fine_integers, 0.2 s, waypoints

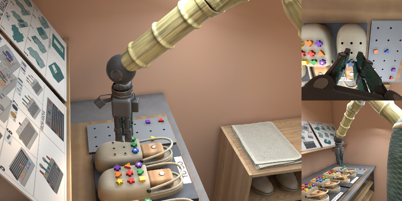R 792 -272 149, 0 0 -100, -5 -100 0, 21. Camera 657 692 870, 4 -85 -52, -100 -5 0
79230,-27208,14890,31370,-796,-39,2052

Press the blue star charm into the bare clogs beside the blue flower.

80080,-24552,13927,31452,-1019,10,1479
